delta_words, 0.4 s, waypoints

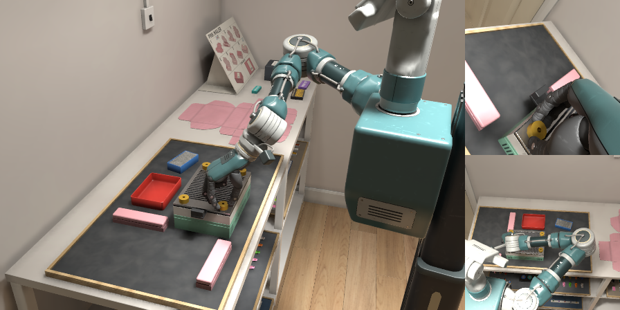R -12 630 916, 1 100 1, -99 1 -13, 18, tips 16 30 124, 24 62 126, 6 63 125, -10 40 61, -21 39 55. Base. Camera 743, 1 48 88, 100 -2 0

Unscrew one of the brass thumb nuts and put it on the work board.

R left 1 up 1 near 1 tipnear 1 ccw 35 close 15t501516495i498488496m500493498r500501496l500500498 B500500500
